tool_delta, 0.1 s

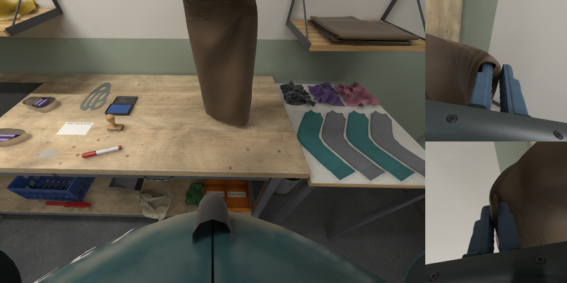R 82 58 571, -3 52 85, -1 85 -52, 7. L -64 51 567, -3 53 85, 4 -85 53, 11. Base. Head 0 49. Camera 1184, 0 75 66, 100 0 0

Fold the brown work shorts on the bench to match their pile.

R500512483494501499498 L500487484506499499495 E501500
